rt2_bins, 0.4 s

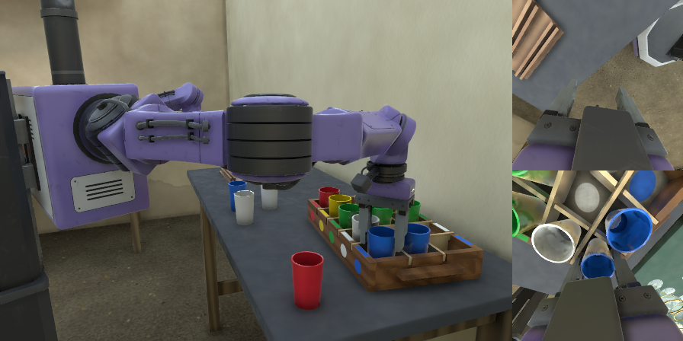R 452 -478 81, 0 0 -100, 26 -96 0, 54. L 512 333 129, 0 0 -100, -96 -26 0, 74. Base. Camera -138 -830 384, 61 75 -24, 77 -63 -3

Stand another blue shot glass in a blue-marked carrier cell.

0 128 128 127 128 128 128 51 128 128 128 128 128 128 53 128 128 128
